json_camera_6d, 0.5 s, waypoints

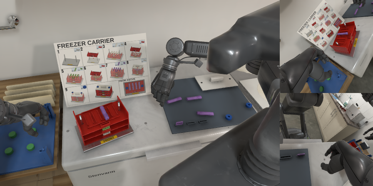R 102 33 917, 0 72 70, -48 61 -63, 14, tips 15 26 124, 15 67 125, 7 44 74, -10 41 66, -21 39 60. L -333 115 732, 0 72 70, -24 68 -70, 31, tips 15 -24 124, 23 -70 125, 6 -70 125, -10 -40 66, -21 -39 60. Base. Camera 782, 0 -72 -69
{"right": {"position": [0.102, 0.033, 0.917], "rotation": [0.877, 0.336, -0.344, -0.481, 0.609, -0.631], "gripper": 0.014, "thumb": [0.015, 0.026, 0.124], "index": [0.015, 0.067, 0.125], "middle": [0.007, 0.044, 0.074], "ring": [-0.010, 0.041, 0.066], "little": [-0.021, 0.039, 0.060]}, "left": {"position": [-0.333, 0.115, 0.732], "rotation": [0.971, 0.165, -0.174, -0.240, 0.676, -0.697], "gripper": 0.031, "thumb": [0.015, -0.024, 0.124], "index": [0.023, -0.070, 0.125], "middle": [0.006, -0.070, 0.125], "ring": [-0.010, -0.040, 0.066], "little": [-0.021, -0.039, 0.060]}, "base": [0.000, 0.000, 0.000]}

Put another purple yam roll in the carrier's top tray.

{"right": {"position": [0.276, 0.052, 0.972], "rotation": [0.996, 0.060, -0.060, -0.085, 0.692, -0.716], "gripper": 0.014, "thumb": [0.015, 0.026, 0.124], "index": [0.015, 0.067, 0.125], "middle": [0.007, 0.043, 0.074], "ring": [-0.010, 0.040, 0.065], "little": [-0.021, 0.039, 0.059]}, "left": {"position": [-0.333, 0.115, 0.732], "rotation": [0.971, 0.166, -0.174, -0.240, 0.676, -0.697], "gripper": 0.031, "thumb": [0.015, -0.024, 0.124], "index": [0.023, -0.070, 0.125], "middle": [0.006, -0.070, 0.125], "ring": [-0.010, -0.040, 0.066], "little": [-0.021, -0.039, 0.060]}, "base": [0.000, 0.000, 0.000]}
